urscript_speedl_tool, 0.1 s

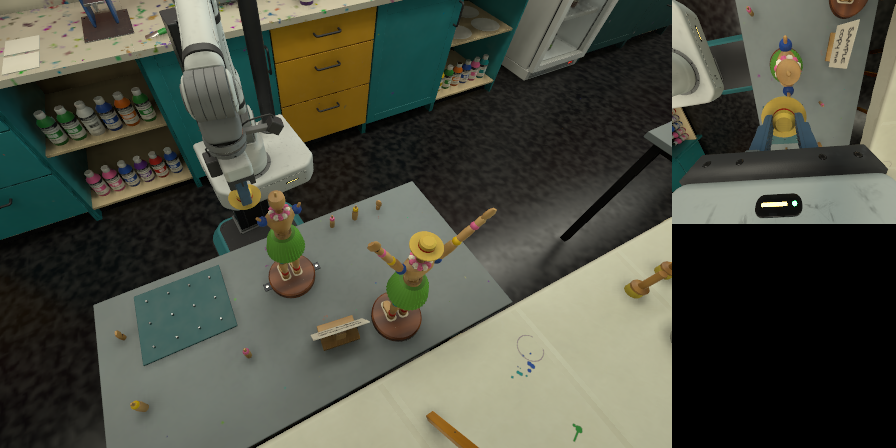R -183 526 445, 0 100 0, 45 1 -89, 30. Base. Camera 1662, 1 82 57, 100 -1 0

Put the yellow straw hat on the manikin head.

speedl(in_tool([0.118, 0.031, -0.025, 0.00, 0.00, 0.00]), a=5)
rq_move(255)
set_base([0.000, 0.000, 0.00])
